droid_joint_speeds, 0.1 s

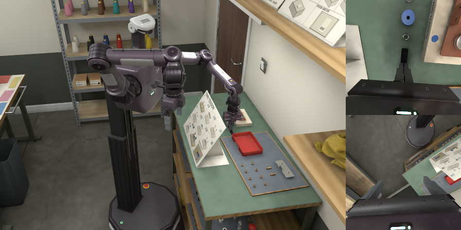R joints -1 146 17 104 -84 58 117, 395 -348 497, 0 0 -100, 0 100 0, 110. L joints 75 52 -104 76 -63 -3 54, 500 356 18, 0 1 -100, 87 50 0, 2. Torso joints 842. Base. Camera 830 -1355 1238, -33 77 -55, 92 39 -1

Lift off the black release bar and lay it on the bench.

[0.00, 0.00, 0.00, 0.00, 0.00, 0.00, 0.00, 0.00, 0.00, 0.00, 0.00, 0.00, 0.00, 0.00, 0.00, 0.84, 0.000, 0.000, 0.000, 0.00]
